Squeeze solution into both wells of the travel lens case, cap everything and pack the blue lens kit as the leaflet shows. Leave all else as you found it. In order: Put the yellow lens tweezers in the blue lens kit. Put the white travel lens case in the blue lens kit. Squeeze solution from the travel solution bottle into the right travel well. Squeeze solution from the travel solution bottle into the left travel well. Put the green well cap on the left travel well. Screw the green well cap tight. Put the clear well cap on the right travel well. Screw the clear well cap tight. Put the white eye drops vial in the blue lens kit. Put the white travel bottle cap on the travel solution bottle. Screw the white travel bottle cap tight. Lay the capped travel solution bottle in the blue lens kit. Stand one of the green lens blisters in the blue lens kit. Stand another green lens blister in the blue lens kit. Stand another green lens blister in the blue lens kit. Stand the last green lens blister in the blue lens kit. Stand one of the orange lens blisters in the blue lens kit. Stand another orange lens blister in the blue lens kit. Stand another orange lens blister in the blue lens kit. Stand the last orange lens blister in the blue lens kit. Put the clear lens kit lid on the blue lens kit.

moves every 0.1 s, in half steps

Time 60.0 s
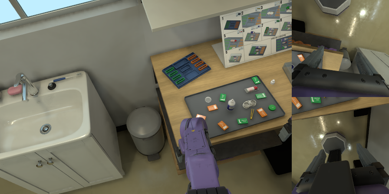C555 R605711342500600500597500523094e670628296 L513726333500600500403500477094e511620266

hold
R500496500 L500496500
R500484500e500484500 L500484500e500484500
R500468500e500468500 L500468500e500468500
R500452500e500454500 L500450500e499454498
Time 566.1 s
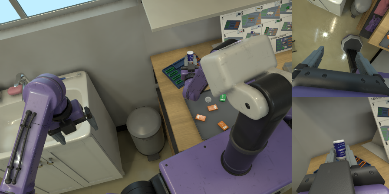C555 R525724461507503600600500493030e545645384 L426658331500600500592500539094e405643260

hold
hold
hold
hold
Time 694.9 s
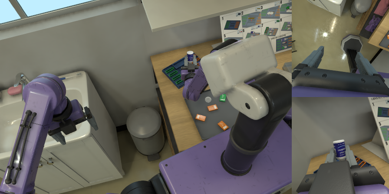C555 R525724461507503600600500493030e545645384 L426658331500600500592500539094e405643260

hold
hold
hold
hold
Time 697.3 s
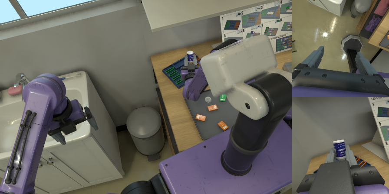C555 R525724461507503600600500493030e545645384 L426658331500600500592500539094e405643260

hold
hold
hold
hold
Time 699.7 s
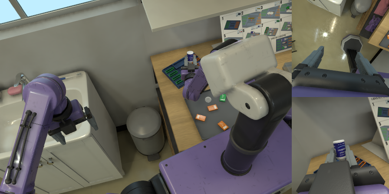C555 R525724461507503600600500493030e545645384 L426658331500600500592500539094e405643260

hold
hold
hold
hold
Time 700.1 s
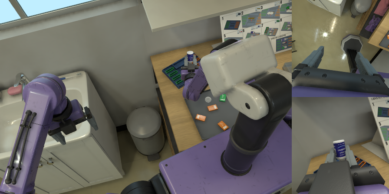C555 R525724461507503600600500493030e545645384 L426658331500600500592500539094e405643260

hold
hold
hold
hold
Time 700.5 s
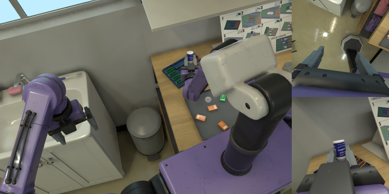C555 R525724461507503600600500493030e545645384 L426658331500600500592500539094e405643260

hold
hold
hold
hold
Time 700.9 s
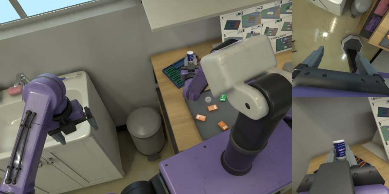C555 R525724461507503600600500493030e545645384 L426658331500600500592500539094e405643260

hold
hold
hold
hold
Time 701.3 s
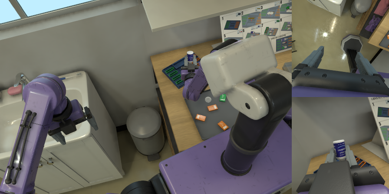C555 R525724461507503600600500493030e545645384 L426658331500600500592500539094e405643260

hold
hold
hold
hold
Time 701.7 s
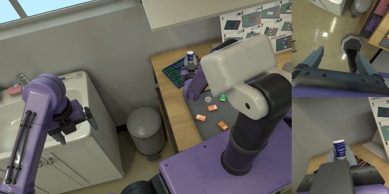C555 R525724461507503600600500493030e545645384 L426658331500600500592500539094e405643260

hold
hold
hold
hold
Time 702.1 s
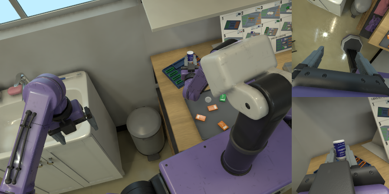C555 R525724461507503600600500493030e545645384 L426658331500600500592500539094e405643260

hold
hold
hold
hold
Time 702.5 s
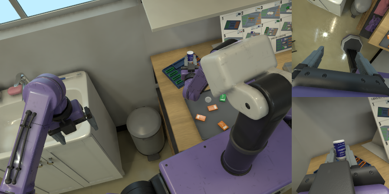C555 R525724461507503600600500493030e545645384 L426658331500600500592500539094e405643260

hold
hold
hold
hold
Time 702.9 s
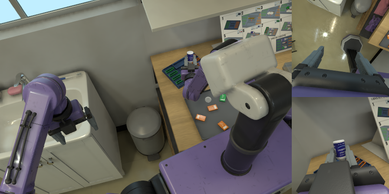C555 R525724461507503600600500493030e545645384 L426658331500600500592500539094e405643260

hold
hold
hold
hold
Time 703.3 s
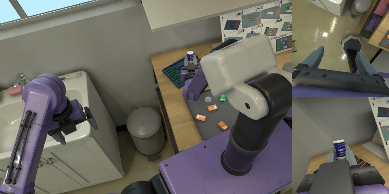C555 R525724461507503600600500493030e545645384 L426658331500600500592500539094e405643260

hold
hold
hold
hold
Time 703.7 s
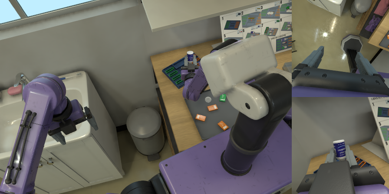C555 R525724461507503600600500493030e545645384 L426658331500600500592500539094e405643260

hold
hold
hold
hold
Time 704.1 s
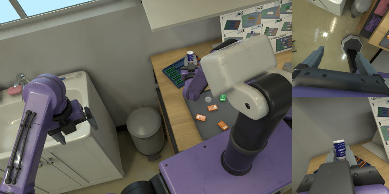C555 R525724461507503600600500493030e545645384 L426658331500600500592500539094e405643260

hold
hold
hold
hold
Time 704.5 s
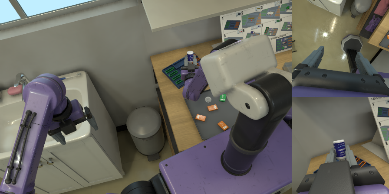C555 R525724461507503600600500493030e545645384 L426658331500600500592500539094e405643260

hold
hold
hold
hold
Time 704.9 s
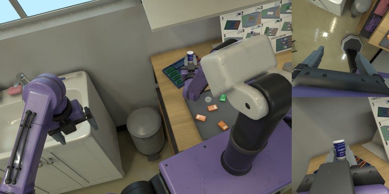C555 R525724461507503600600500493030e545645384 L426658331500600500592500539094e405643260

hold
hold
hold
hold
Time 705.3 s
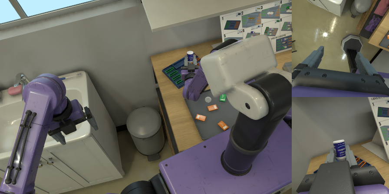C555 R525724461507503600600500493030e545645384 L426658331500600500592500539094e405643260

hold
hold
hold
hold
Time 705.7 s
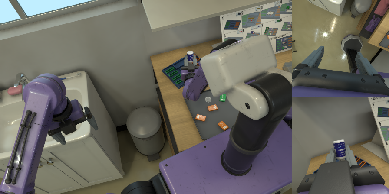C555 R525724461507503600600500493030e545645384 L426658331500600500592500539094e405643260

hold
hold
hold
hold
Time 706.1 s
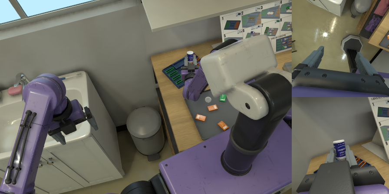C555 R525724461507503600600500493030e545645384 L426658331500600500592500539094e405643260

hold
hold
hold
hold
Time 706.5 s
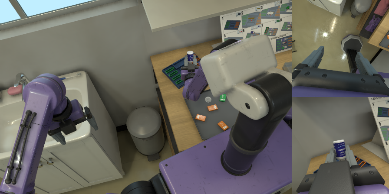C555 R525724461507503600600500493030e545645384 L426658331500600500592500539094e405643260

hold
hold
hold
hold
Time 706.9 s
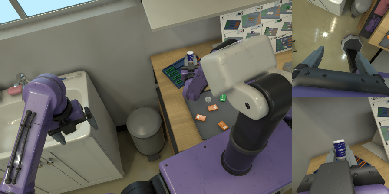C555 R525724461507503600600500493030e545645384 L426658331500600500592500539094e405643260

hold
hold
hold
hold
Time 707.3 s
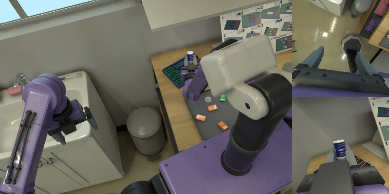C555 R525724461507503600600500493030e545645384 L426658331500600500592500539094e405643260

hold
hold
hold
hold
